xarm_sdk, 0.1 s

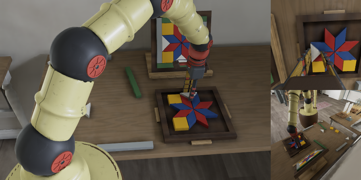R 486 -485 53, 0 0 -100, -100 0 0, 38. Base. Camera -317 -177 870, 72 -6 -70, -8 -100 0
arm.set_servo_cartesian([486.0, -485.2, 52.6, -179.9, 0.3, -90.3])
arm.set_gripper_position(244)
base.move(0.0, 0.0, 0.0)

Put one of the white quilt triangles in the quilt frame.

arm.set_servo_cartesian([486.0, -485.1, 52.9, -179.9, 0.2, -90.3])
arm.set_gripper_position(340)
base.move(0.1, -0.1, 0.0)
